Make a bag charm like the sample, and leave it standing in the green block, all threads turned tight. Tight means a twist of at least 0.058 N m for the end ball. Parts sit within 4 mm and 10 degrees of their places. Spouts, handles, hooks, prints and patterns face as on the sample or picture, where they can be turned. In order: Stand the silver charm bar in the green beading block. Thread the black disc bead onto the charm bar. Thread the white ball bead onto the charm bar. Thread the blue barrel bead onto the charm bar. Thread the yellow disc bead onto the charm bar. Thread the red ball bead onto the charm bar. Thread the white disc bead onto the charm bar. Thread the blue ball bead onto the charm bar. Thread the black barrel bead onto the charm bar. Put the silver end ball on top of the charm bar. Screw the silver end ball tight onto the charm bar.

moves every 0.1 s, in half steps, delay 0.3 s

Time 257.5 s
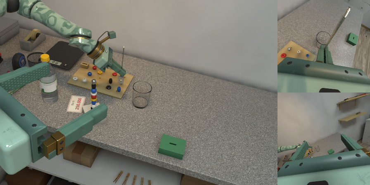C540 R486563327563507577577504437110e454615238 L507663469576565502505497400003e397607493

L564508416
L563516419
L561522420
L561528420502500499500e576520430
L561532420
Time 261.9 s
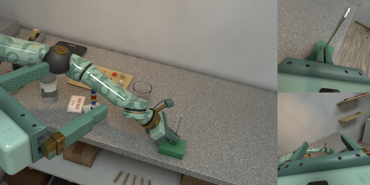C540 R486563327563507577577504437110e454615238 L557687412576564504506500400003e451627435

hold
hold
L498498501
L488494501
L473490500e495480538
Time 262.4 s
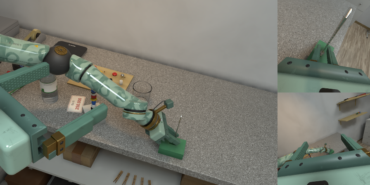C540 R486563327563507577577504437110e454615238 L557687412576564504506500400022e451628434

L456482507500500500511
L447476518500502500500
L443468537500506500500
L448458561498510501500
L452454578500514503500
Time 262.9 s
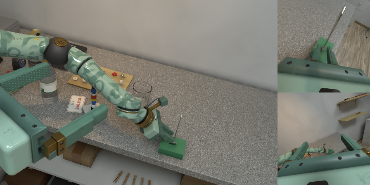C540 R486563326563506577577504437110e454615238 L551684413577564504506500400032e450624442

L455452583501514502500
L454452584500514500500e440458581
L451454583498514501500e435456575
L448460586498516501500e431462568
L446472584500516500500e429470559
